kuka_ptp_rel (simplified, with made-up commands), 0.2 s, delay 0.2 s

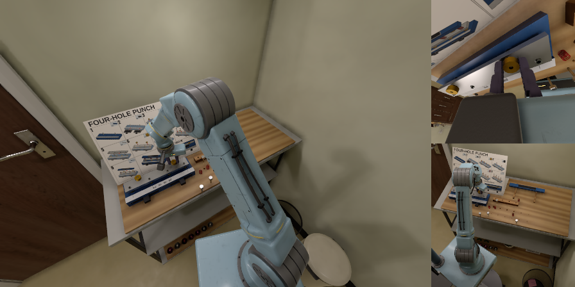R joints -32 34 2 101 -15 52 20, 493 282 83, 0 0 -100, 1 -100 0, 25. Torso joints 472. Head -12 45. Camera 20 168 642, 69 -14 -71, -20 -98 0

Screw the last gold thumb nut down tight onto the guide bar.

PTP_REL {A1 -3.11, A2 0.38, A3 -4.81, A4 -0.24, A5 3.20, A6 0.14, A7 20.89}
GRIP(0.0)
